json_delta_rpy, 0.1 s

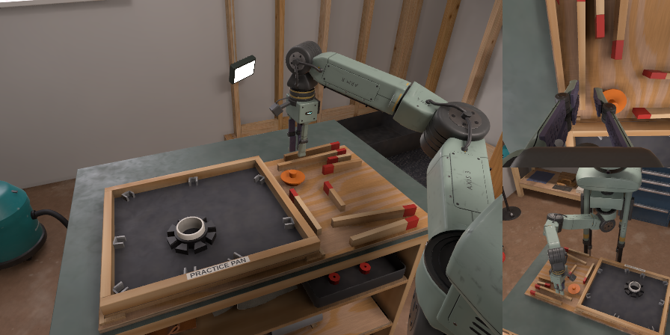R 761 -177 80, 0 1 -100, -97 26 1, 24. Base. Camera 157 365 545, 71 -45 -55, -55 -83 -3

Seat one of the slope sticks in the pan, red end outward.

{"arm": {"position": {"x": 1.6, "y": -3.5, "z": -1.5}, "rotation": {"roll": -0.2, "pitch": 0.1, "yaw": -0.5}}}
